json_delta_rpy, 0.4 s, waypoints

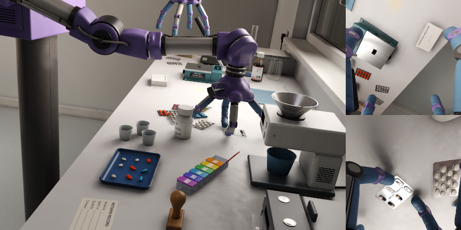R 760 -81 11, 0 -2 -100, -32 95 -2, 53, tips 0 -36 166, 143 0 160, 0 37 167, -146 0 157. L 444 406 231, 0 0 -100, 0 -100 0, 195, tips 0 110 179, 110 0 179, 0 -110 179, -110 0 179. Camera 901 -1203 478, -26 90 -36, 95 31 9

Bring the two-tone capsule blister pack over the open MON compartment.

{"right": {"position": {"x": -1.0, "y": 0.2, "z": -7.0}, "rotation": {"roll": 0.5, "pitch": 0.0, "yaw": 1.0}, "thumb": {"thumb_x": 0.0, "thumb_y": -0.8, "thumb_z": 0.9}, "index": {"index_x": 2.9, "index_y": 0.0, "index_z": -2.3}, "middle": {"middle_x": 0.0, "middle_y": -0.3, "middle_z": 0.0}, "ring": {"ring_x": -0.3, "ring_y": 0.0, "ring_z": -0.3}}, "left": {"position": {"x": -0.1, "y": 0.0, "z": 0.0}}}
